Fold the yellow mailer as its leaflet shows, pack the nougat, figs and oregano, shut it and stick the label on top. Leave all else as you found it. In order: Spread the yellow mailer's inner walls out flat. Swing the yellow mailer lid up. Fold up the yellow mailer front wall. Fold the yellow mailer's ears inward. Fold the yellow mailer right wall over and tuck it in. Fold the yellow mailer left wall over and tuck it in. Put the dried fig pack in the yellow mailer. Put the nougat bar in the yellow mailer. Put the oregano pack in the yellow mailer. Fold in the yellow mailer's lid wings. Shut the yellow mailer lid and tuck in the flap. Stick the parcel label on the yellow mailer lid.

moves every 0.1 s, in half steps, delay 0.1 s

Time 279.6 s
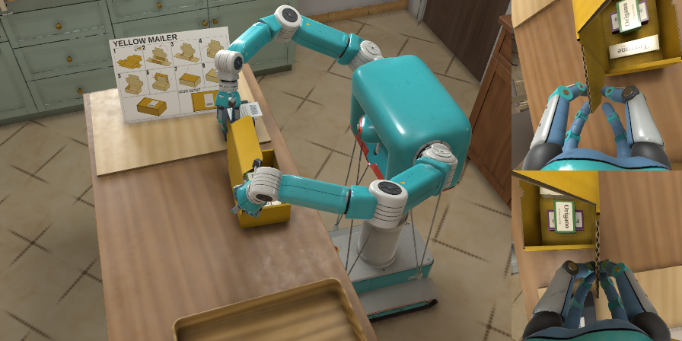C547 R471791565495589454417522551000t500492622i506500623m500506623r492500622e519747648 L484790488469585542574494567019t500516623i518500623m500484624r481500623e573754457

Ri462504462r538504462 Lt500495500i495500500m500506500r505500500
Ri462504462r538504462 Lt500495500i494500500m500506500r505500500
Ri462504462r538504462 Lt500495500i494500500m500506500r505500500
Ri462504462r538504462 Lt500495500i494500500m500506500r505500500
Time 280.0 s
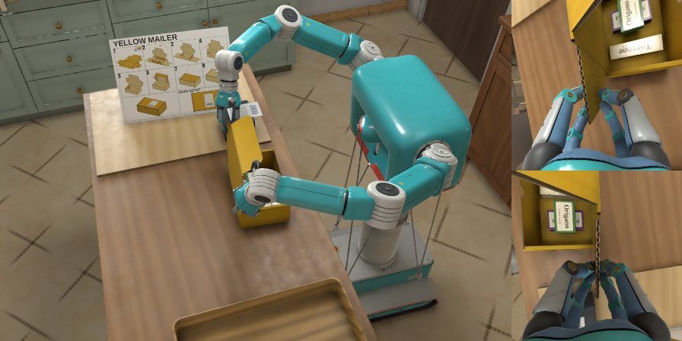C547 R471791565495589454417522552000t500492622i506500623m500506623r492500622e519747648 L484791488469585542574494567007t500511623i512500624m500491624r486500623e572754457

Ri462504462r538504462 Lt500500499m500503499r506500499
Ri462504462r538504462 Lt500490495i486500492m500515491r513500493
R504496502498506504500i462504462r538504462 L506498502502490496500t500479485i471500477m500530476r528500479
R508498501495518514500t500521484i462504462r538504462 L516498505507460489500t500471476i462500461m500539460r537500464
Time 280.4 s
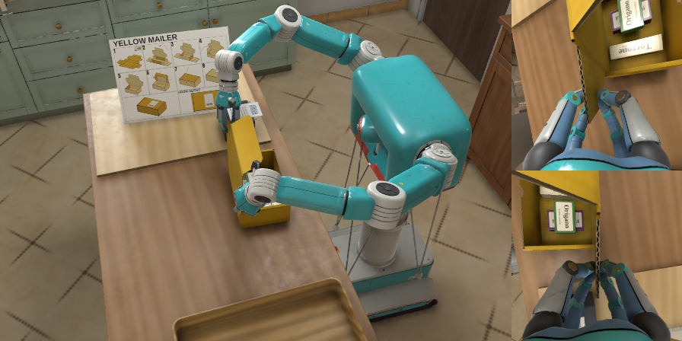C547 R471791565494589454417521552000t500492622i506500623m500506623r492500622e519746649 L484791488469585542573493568002t500508623i509500624m500493624r489500623e573754457

R514498501493534514500i462504461r538504461 L527498508511436483500m500539458r537500463e537466486
R524496498492554495500i462504461r538504461 L529496512517426477500i464500463m500538459r536500465
R526496494490568477500i462504461r538504461e524458492 L525496516522424472500t500474478i465500464m500538460r535500466
R527498488488574471500i463504461r538504461e525458482 L523498520524422474500
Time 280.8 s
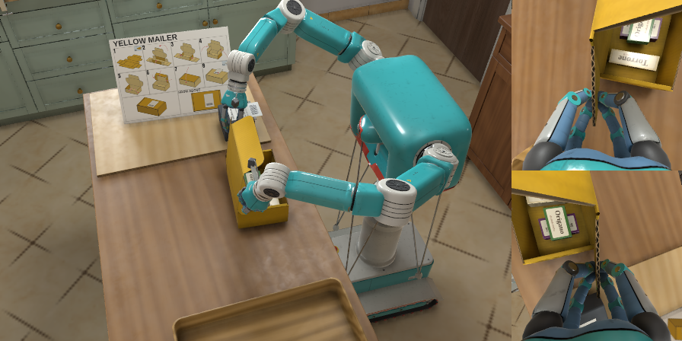C547 R474791565479587455438524575000t500492622i506500623m500506623r492500622e523738652 L489792490464587534532477592000t500507622i507500622m500494623r492500622e579747455

R531498482482576471500i463504462r538504461e525460480 L524496526527422480500
R533498480478576475500i463504462m500461455r538504461 L522496531527424484500
R530500476479576479500i463504462r538504461 L518498533529426488500
R528502474475572484500t500523483i463504462r538504461 L516502533530430494500
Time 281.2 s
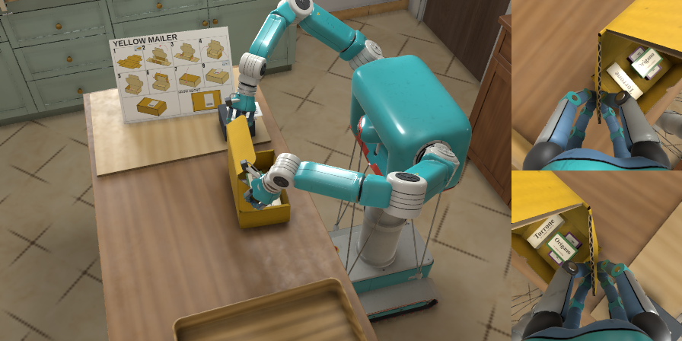C547 R480791562471586458493542590002t500491622i506500623m500506623r492500622e530728646 L493792495458587527473459587001t500508622i507500622m500494623r492500622e584740456

R526504474471568488500i463504463r538504462 L514504533532432500500e523464511
R524508472470564494500t500524482i464504463r538504461 L514506533532436506500t500471476i466500466r535500467
R522508476472552500500t500525481i464504463r539504460e573446425 L512508527529448510500
R515508485478532503500i464504464m500460456r539504460e564462438 L509508515521468511500
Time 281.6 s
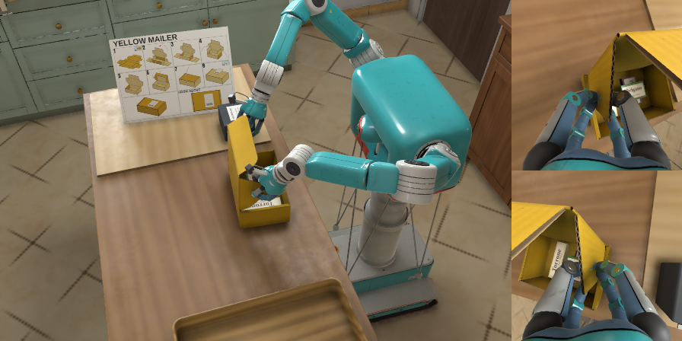C547 R485792556455580461537557573004t500489624i505500623m500507623r490500623e543716633 L495792502444580520439444555003t500510624i506500622m500493623r490500623e589731460

R510506493482518503500i464504464r539504459e547476455 L507506508515482509500t500469474i466500467r536500464
R508506495482512503500t500527480i464504465r540504459 L504506506515486509500
R508506495482512503500i465504465r540504459 L506506506517488509500
R506504496482512503500i465504465r540504459e538492461 L506506506517488509500
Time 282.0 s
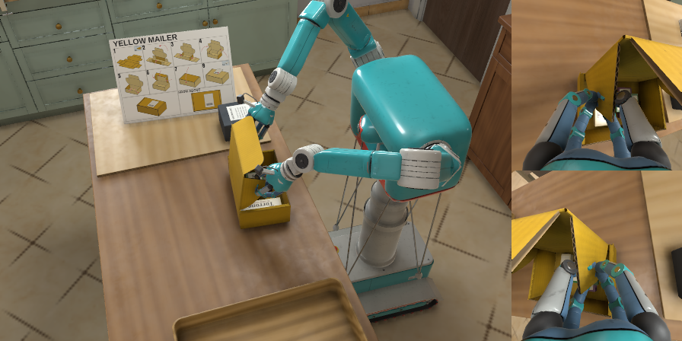C547 R487794555445574462543564564005t500488624i505500622m500507623r490500624e556712620 L497794504436575514436437545004t500510624i506500622m500493623r490500623e590726464

R504504496480510503500i465504465r540504458e522498476 L504506506517488511500i467500468
R502502496482506499500t500528479i465504466r540504459 L504504506519492509500
R500498496486504495500i465504467m499460457r540504459
Ri465504467m499460457r540504459
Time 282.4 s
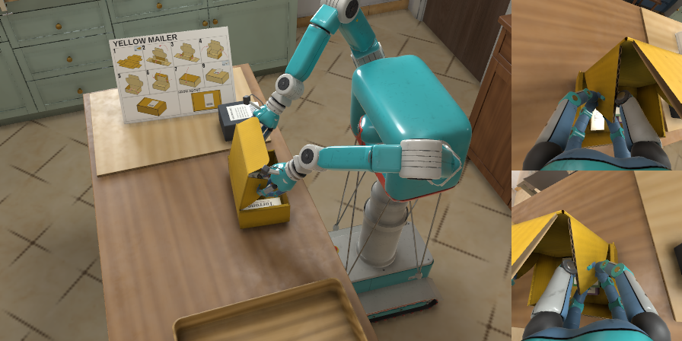C547 R489795555439570464543568560006t500488624i505500622m500507623r490500624e560711616 L498795505430571511438433540004t500511624i506500622m500493623r490500623e591724466

Ri465504467m499460457r540504459
Ri466504467m499460457r540504458 L498498498516500501500t500468473i467501469
R498498498486502497500t500528478i466504467m499460457r540504458 L502500498512500503500
R502502498486502505500i466504468m499460457r540503458e496502502 L508506499511498509500
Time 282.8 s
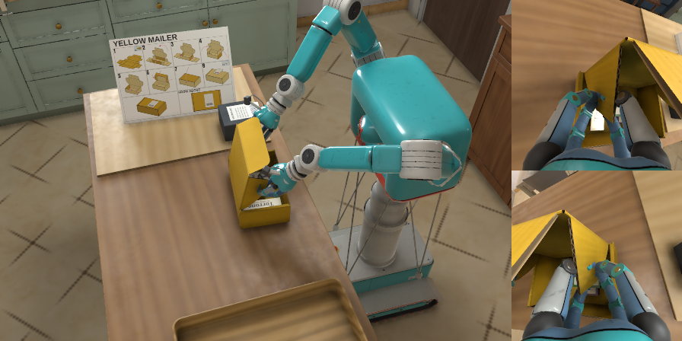C547 R489795555438570464543568559006t500488624i505500622m500507623r490500624e562711614 L498795505430571511438433540004t500511624i506500622m500493623r490500623e591724466

R506506496491502509500i466504468m499460457r540503458 L512510499509498513500e507532459
R508510495491500511500i466504468m499460457r540503458 L512512497507498516500i468501470m499539461r536501464e505544452
R510514497487498517500t499528478i466504468m499461457r540503458e401516577 L512516499503498522500e503550450
R512518497487498523500i466504468m499461457r540503458e398528567 L514520499504500526500e500560446
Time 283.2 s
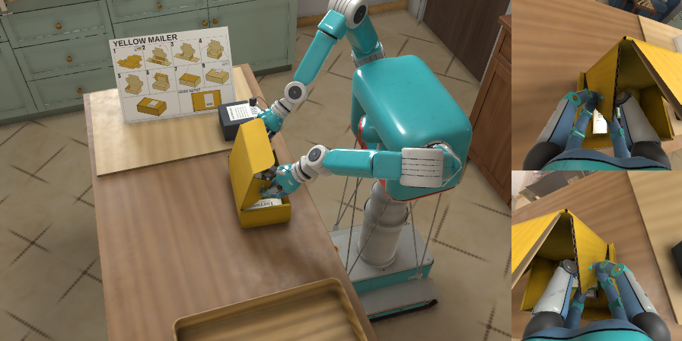C547 R491797555431563465535572560005t500489623i505500622m500507623r490500624e558713616 L500797506423564507445429543004t500510624i506500622m500493623r490500623e590730460

R510520497486496525500i466504468m499461457r540503458e411538546 L512522497504504528500e498572442
R510520497486494525500i466504469m499461458r540503458e422544527 L512522497504504528500e496576446
R510522499488494527500t499528478i466504469m499461458r540503458e429548515 L510524497504504528500i468501471m499539461r536501464e495580450
R508518497487494521500t499528478i466504469m499461458r540503458e442544508 L508520497504504526500i468501471m499539461r536501464e499580456
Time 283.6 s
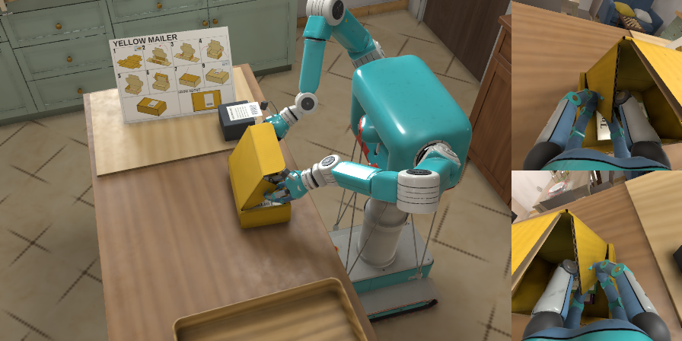C547 R493801556420547462519579558005t500489623i505500622m500506623r490500624e544720620 L503801506412547505460421547004t500510624i506500622m500493623r490500623e588743451

R504510496489494511500t499528478i466504469m499461458r540503458e462530509 Li468501471m499539461r536501464e504556470
R500502496492496503500t499528478i466504469m499461458r540503458e479514511 Lt499468473i468501471m499539461r536501464
Rt499528478i466504470m499461458r540503458 L500498498508504501500i468502471m499539460r536501463
Ri466504469m499461458r540503457 Lt499468472i468502471m499539460r536501463
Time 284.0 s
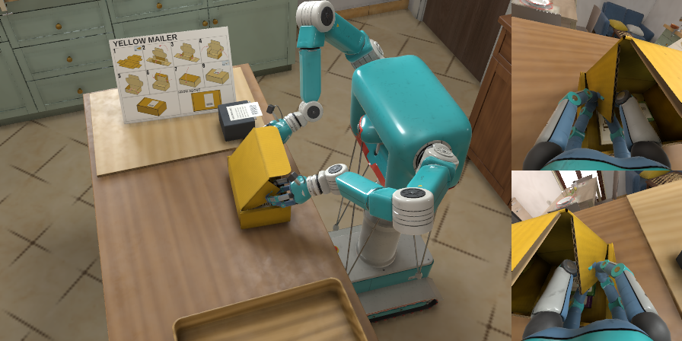C547 R494803556417539461512582557005t500489623i505500622m500506623r490500624e541723619 L504803506408540505467419549004t500510624i506500622m500493623r490500623e588749448

Rt499529477i467504469m499461458r540503457 Lt499468472i468502471m499539460r536502463
Rt500519488i477502484m499472478r529502478 Lt499468472i468502472m499539461r536502464
R500496498t500503498i496501498m500494497r506501497 Lt499468472i468502472m499539461r536502464
Rt500499500i501500500m500501500r499500500 Lt499468472i469502472m499539461r536502464
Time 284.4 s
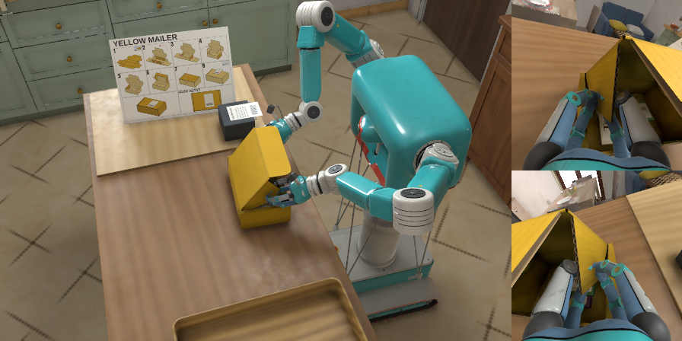C547 R494803556417539461512582557005t500488624i505500623m500507623r490500624e541723619 L504803506408540505468419549004t500510624i506500622m500493623r490500623e588749448

Rt500498500i503500500m500503500r498500500 Lt499468472i469502472m499539461r536502464
Rt500497500i503500500m500503500r497500500 Lt499468472i469502472m498539461r536502464
Rt500495499i508500499m500508499r494500499 Lt499468472i469502472m498539461r536502463
Rt500486499i516500500m500518500r486500499 Lt499468472i469502472m498538461r536502463
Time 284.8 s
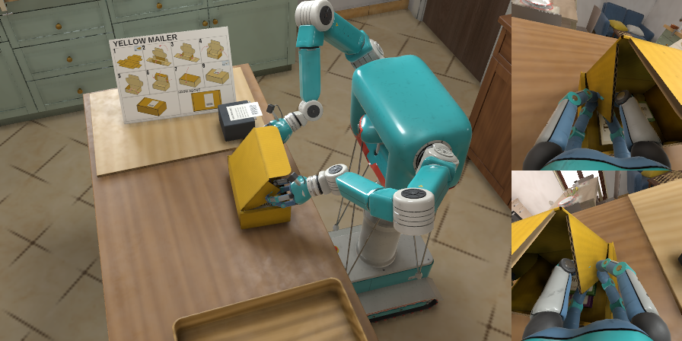C547 R494803556417539459511583555013t500484624i509500623m500510623r487500624e540723621 L504803505408540505467419548003t500510624i506500622m500493623r490500623e588749448

R500498498t500476498i524500501m500529499r479500500 Lt499468472i469502472m498538461r536502463
Rt500467496i528500501m500537497r475500500 L500500502t499469472i469502473m498538461r536502464
Rt500469495i523500500m500535495r479500500 Lt499469472i469502473m498538461r536502464
Rt500475496m500531495 Lt499469472i469502473m498538461r536502464
